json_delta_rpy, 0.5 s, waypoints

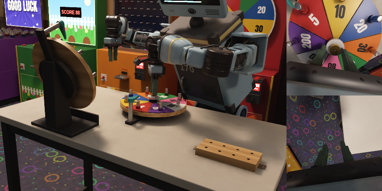R 302 -445 1005, 0 0 -100, 94 33 0, 34. L 413 21 940, 1 0 -100, -57 -82 0, 44. Base. Camera 1312 956 1304, -64 -71 -29, -75 66 3

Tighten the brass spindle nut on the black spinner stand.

{"right": {"position": {"x": -0.3, "y": 0.0, "z": -0.2}}, "left": {"position": {"x": -31.1, "y": 190.6, "z": 46.9}, "rotation": {"roll": 0.1, "pitch": 0.2, "yaw": 6.5}}, "base": {"forward": 0.0, "left": -0.2, "turn_left": 0.0}}
